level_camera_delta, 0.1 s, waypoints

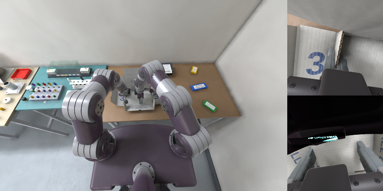R -25 820 442, 1 100 -1, -5 1 100, 94. L -154 824 474, -2 96 30, 100 0 6, 7. Base. Camera 853, 0 87 49, 100 0 0

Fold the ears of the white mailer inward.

R534453453500501500501 L500502498498501500499 B500501500
